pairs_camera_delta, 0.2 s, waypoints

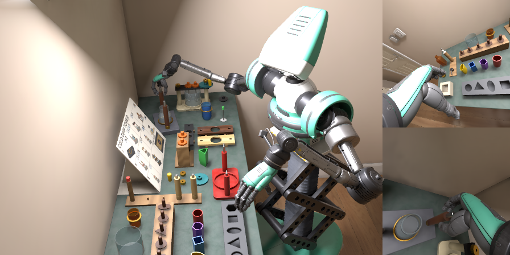R -167 -188 2264, 8 84 54, -91 -16 38, 30, tips 15 24 125, 24 69 125, 7 69 125, -10 40 64, -22 40 58. L 200 225 1313, 8 84 54, 91 -28 31, 96, tips 15 12 123, 21 -106 124, 4 -106 125, -12 -107 122, -28 -104 102. Base. Camera 1226, -8 -84 -54

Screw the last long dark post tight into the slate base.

R: position x=+1 y=+1 z=+1 rotation rx=-1.6 ry=-17.5 rz=-11.4 grip=+1 thumb thumb_x=+0 thumb_y=+0 thumb_z=+0 index index_x=+0 index_y=+0 index_z=+0 middle middle_x=+0 middle_y=+0 middle_z=+0 ring ring_x=+0 ring_y=+0 ring_z=+2 little little_x=+0 little_y=+0 little_z=+0 | L: position x=+0 y=+0 z=+0 | base forward=+0 left=+0 turn_left=+0.0
